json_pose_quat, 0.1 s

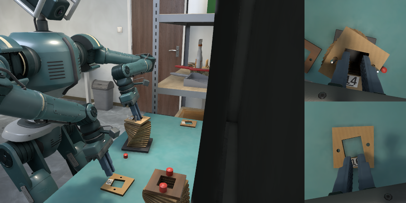R 382 -146 837, 34 6 -94, 16 -99 0, 10. L 364 130 922, 33 8 -94, 18 -98 -2, 20. Base. Camera 720 -672 1281, -32 89 -31, 94 34 1
{"right": {"position": [0.382, -0.146, 0.837], "rotation": [0.014, -0.981, -0.079, -0.176], "gripper": 0.010}, "left": {"position": [0.364, 0.130, 0.922], "rotation": [0.023, -0.981, -0.089, -0.171], "gripper": 0.020}, "base": [0.000, 0.000, 0.000]}

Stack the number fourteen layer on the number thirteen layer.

{"left": {"position": [0.364, 0.130, 0.915], "gripper": 0.027}}
